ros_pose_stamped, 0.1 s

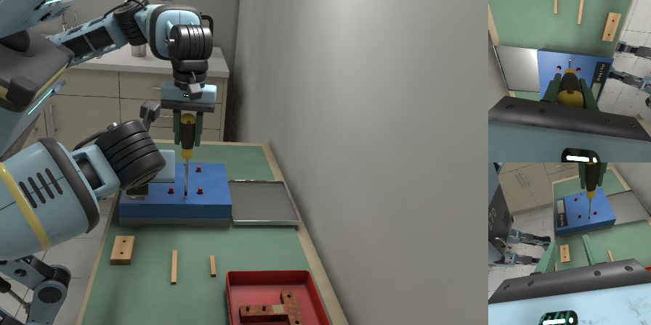R 414 -264 1040, 1 82 -57, 100 0 2, 48. L 495 -86 1034, 0 -1 -100, -99 14 0, 33. Base. Camera 468 -926 1393, 17 88 -43, 99 -14 9
right_pose: {position: {x: 0.4139, y: -0.2637, z: 1.0396}, orientation: {x: -0.623, y: -0.629, z: -0.334, w: 0.323}}
right_gripper: {position: 0.0484}
left_pose: {position: {x: 0.4954, y: -0.0860, z: 1.0344}, orientation: {x: 0.656, y: -0.755, z: 0.004, w: 0.003}}
left_gripper: {position: 0.0328}
base: {forward: 0.0000, left: 0.0000, turn_left: 0.000}

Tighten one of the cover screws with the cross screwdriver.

right_pose: {position: {x: 0.4139, y: -0.2637, z: 1.0396}, orientation: {x: -0.623, y: -0.629, z: -0.333, w: 0.323}}
left_pose: {position: {x: 0.4955, y: -0.0849, z: 1.0283}, orientation: {x: 0.659, y: -0.752, z: 0.006, w: 0.005}}
left_gripper: {position: 0.0003}
base: {forward: 0.0001, left: -0.0001, turn_left: 0.000}
